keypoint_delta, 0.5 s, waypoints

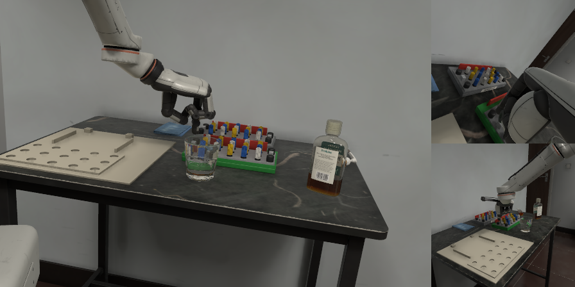R -33 256 1031, 25 95 20, 89 -31 34, 0, tips 29 63 114, 25 67 176, 9 62 105, -14 57 94, -32 55 85. Base. Camera 1078, 2 27 96, 100 -9 0

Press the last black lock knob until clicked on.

R490510445500500500500500500t500500500i500501501m500500501r500500500l500500500 B500500500
